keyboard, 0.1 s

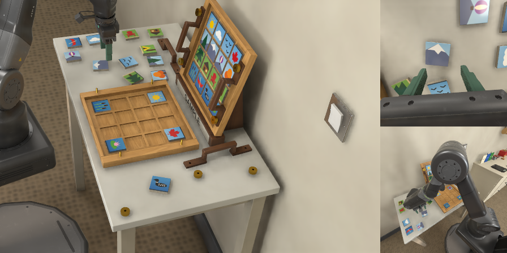R -207 1143 1631, 0 100 0, -36 0 93, 66. Base. Camera 2019, 5 67 74, 100 -8 0

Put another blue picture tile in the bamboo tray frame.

> a11 w22
